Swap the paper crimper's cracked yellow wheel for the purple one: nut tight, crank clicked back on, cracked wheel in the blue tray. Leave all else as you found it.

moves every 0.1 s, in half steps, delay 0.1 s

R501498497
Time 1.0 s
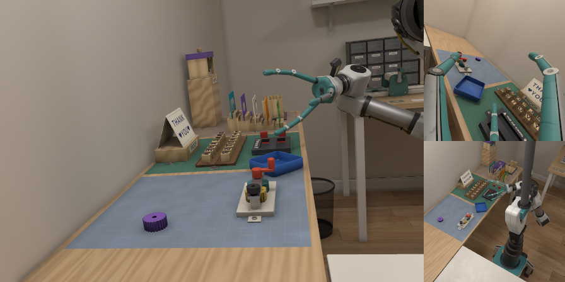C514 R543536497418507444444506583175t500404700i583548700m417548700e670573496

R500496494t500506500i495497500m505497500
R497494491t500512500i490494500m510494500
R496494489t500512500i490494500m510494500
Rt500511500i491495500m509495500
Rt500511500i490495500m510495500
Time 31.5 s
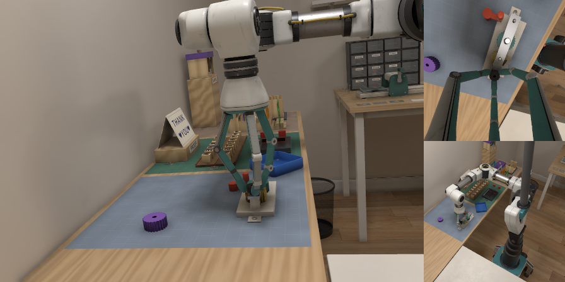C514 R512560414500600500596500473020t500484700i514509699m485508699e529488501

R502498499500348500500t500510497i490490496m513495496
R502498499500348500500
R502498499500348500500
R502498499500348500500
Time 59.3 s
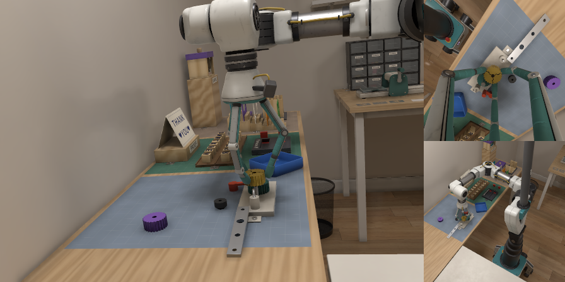C514 R513556425500600500400500502036t500471699i519512700m480512699e532487511

R534482588
R542492612i487489495m512491496
R547496628
R552498635
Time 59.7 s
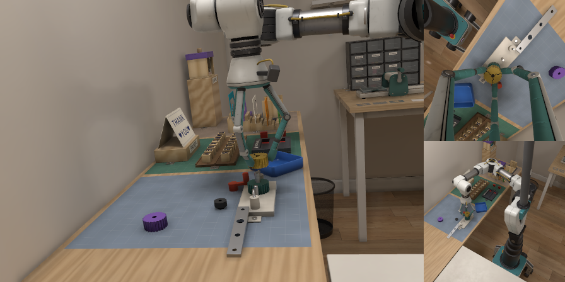C514 R517552436500600500400500502036t500471699i519512700m480512699e537485523

R552498635e589504628
R552498635e598502623
R548500625e601502612
R545502614
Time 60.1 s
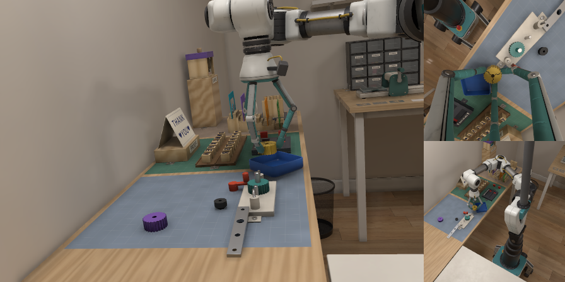C514 R525552458500600500400500502036t500471699i519511700m480512699e550486543

R534516588
R525530561
R513538533
R507534515
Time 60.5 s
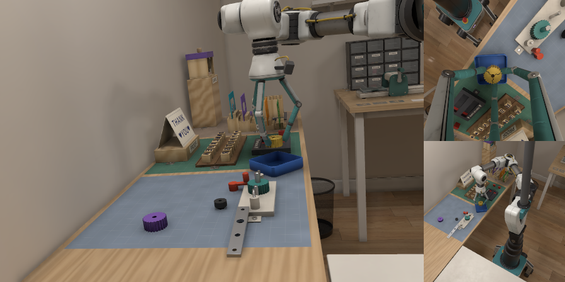C514 R531554474500600500400500502036t500471699i519511700m480512699e563488556

R503522503
R502510499
hold
hold
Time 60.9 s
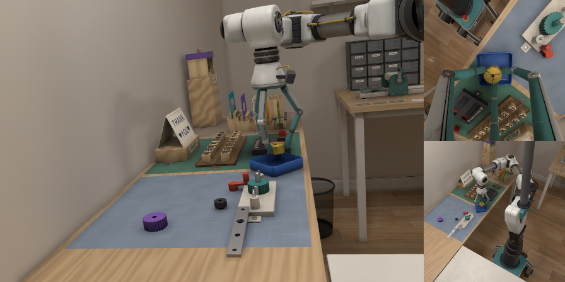C514 R531559476500600500400500502036t500471699i519511700m480512699e565490558

hold
R501508496i488488495
R502522493
R502538493
R500546494
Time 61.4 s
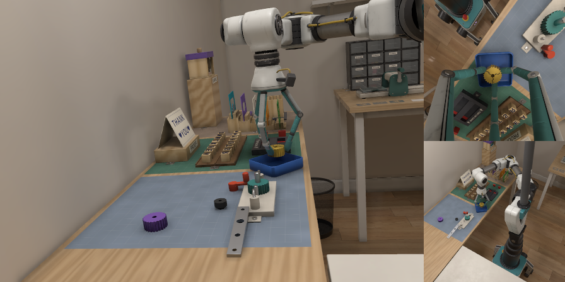C514 R531561476500600500400500502036t500471699i519511700m481512699e565491558

R501542496
R501532497t500509498i490492496m508493497
Rt500503499i497497499m503498499
Rt500499500i501500500m499500500
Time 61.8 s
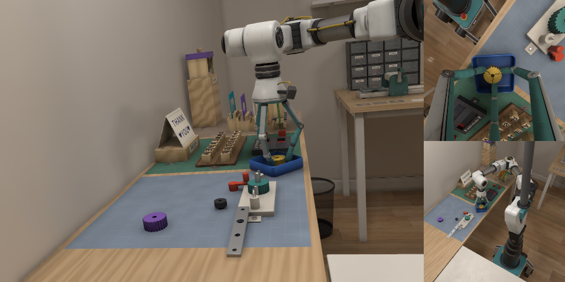C514 R531568476500600500400500502037t500470699i519511699m481512699e565494557

Rt500499500i501501500m499501500
Rt500499500i502501500m498501500
Rt500498500i502501500m498501500
Rt500496500i505503500m495503500
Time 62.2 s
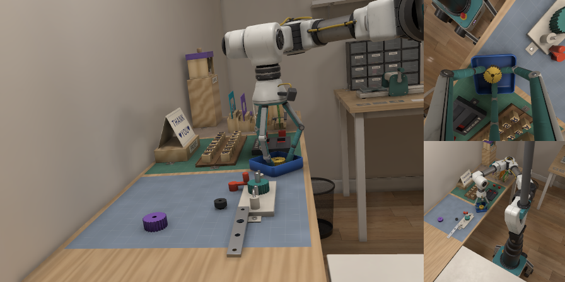C514 R531568476500600500400500502041t500468699i522512700m479513699e565495557

Rt500497500i506504500m494503500
Rt500499500
R501490497t500502500
R501476497
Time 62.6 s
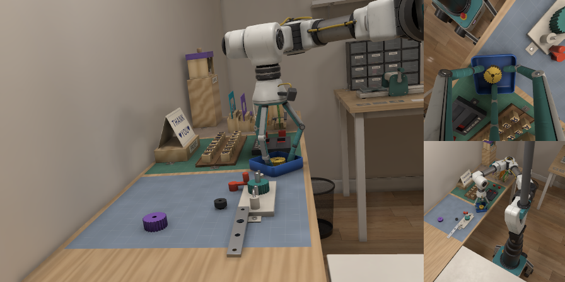C514 R531568476500600500400500502052t500465699i528516700m473516699e565495557

R501456497t500498500i504502499m496502500
R501436497
R492426488i503502500e492462494
R477428474
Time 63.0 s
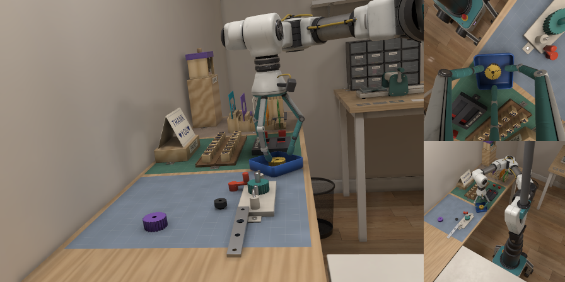C514 R531562476500600500400500502058t500464699i531518699m469518699e565492557

R454444450501500502500
R429466427
R410484408499500503500
R398494397
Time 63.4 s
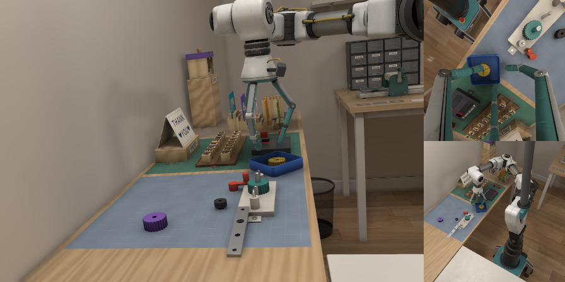C514 R524553468500600500400500502059t500464699i532518699m469518699e558487552

R394496392499498503500
R392498391
R393498390
R393498390
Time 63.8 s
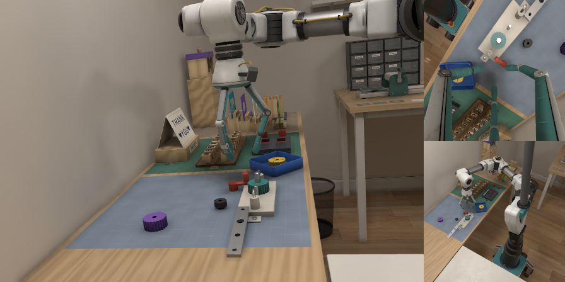C514 R507553452500600500400500501059t500464699i532518699m469518699e544487535

R394498392499498504500
R392498393
R392498393
R392498393
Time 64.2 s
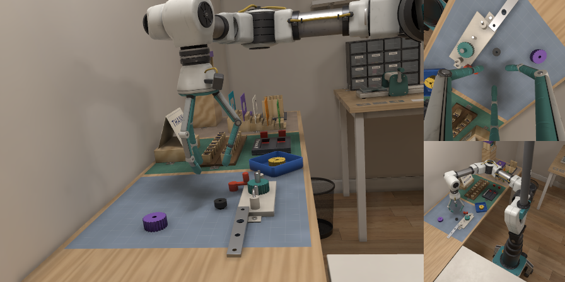C514 R489553435499600500400499500059t500464699i532518699m469518699e533487515

R397498393
R401498400497498505500
R416506414
R436522435
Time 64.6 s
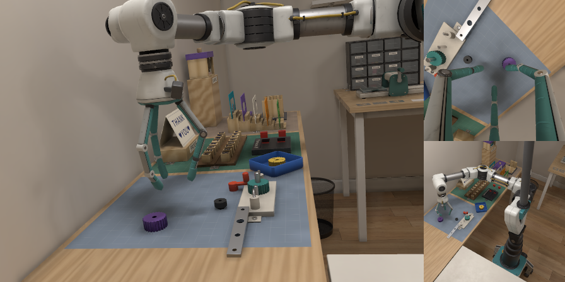C514 R473553418499600499400499500059t500464699i532518699m469518699e528486492

R459534459
R480538477
R493528492
R499516496
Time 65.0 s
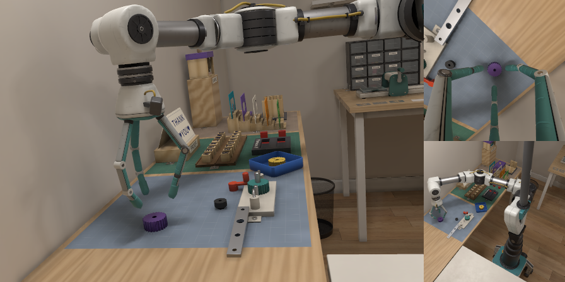C514 R466558411497600499400497499059t500464699i532518699m469518699e527488480

hold
hold
hold
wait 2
R502508499
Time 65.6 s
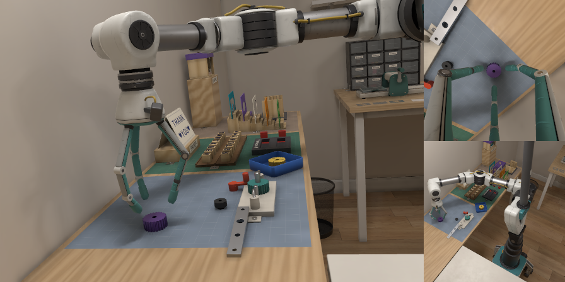C514 R465560411497600498400497499059t500464699i532518699m469518699e527489479

R500522500
R501538502
R500548500t500502500i498499500m502499500
R502544499t500504500i496498500m504498500
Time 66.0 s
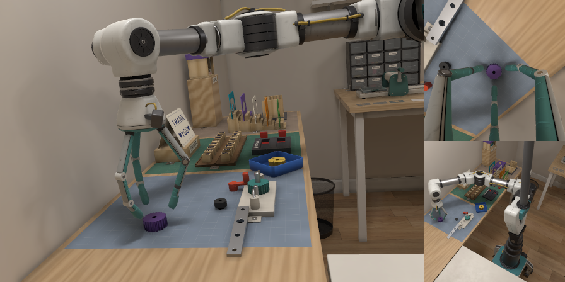C514 R465564411497600498400497499059t500464699i532518699m469518699e527491479

R502534499t500504500i496498500
Rt500504500i496497500m504498500
R502508499t500504500i496497500m504498500
Rt500504500i496497500m504498500
